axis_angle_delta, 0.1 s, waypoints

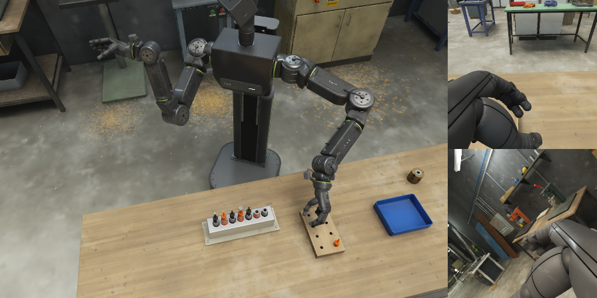R 388 -486 519, 75 -66 1, -66 -75 5, 81, tips 13 -10 103, 18 89 104, 3 90 105, -11 90 102, -24 88 86. L 614 416 138, 48 -41 -78, -66 -75 -1, 28, tips 13 -19 105, 20 -59 105, 5 -59 105, -9 -34 55, -18 -33 50. Base. Camera 1183 329 1209, -57 -23 -79, -33 94 -4

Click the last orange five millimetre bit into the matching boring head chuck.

right position: 0.0 -0.1 0.0; rotation: 0.76 -0.63 0.18 0.1
left position: -0.9 8.8 -0.9; rotation: -0.06 -0.03 1.00 9.2; gripper: 2.8; thumb: 0.0 0.0 0.0; index: 0.0 0.0 0.0; middle: 0.0 0.0 0.0; ring: 0.0 0.0 -0.1; little: 0.0 0.0 -0.1
base: 0.0 -0.1 0.0
